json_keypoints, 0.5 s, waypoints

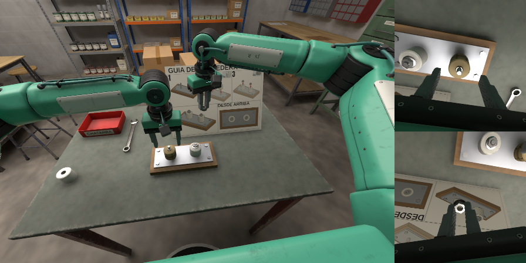R 601 -99 166, 0 1 -100, -33 94 0, 16. L 483 47 105, 1 0 -100, 0 100 0, 68. Base. Camera 137 -12 491, 70 -9 -70, -13 -99 0
{"right": {"points": [600.6, -100.0, 285.7, 606.8, -116.4, 165.6, 594.8, -82.4, 165.8]}, "left": {"points": [482.5, 46.7, 224.9, 483.6, 90.7, 105.0, 483.3, 3.0, 104.8]}, "base": [0.0, 0.0, 0.000]}

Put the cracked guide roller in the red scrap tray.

{"right": {"points": [600.7, -99.5, 286.7, 604.2, -108.5, 166.7, 597.6, -89.6, 166.7]}, "left": {"points": [482.6, 45.4, 178.9, 483.4, 88.7, 58.7, 483.0, 1.0, 59.1]}, "base": [-0.1, 0.0, -0.001]}
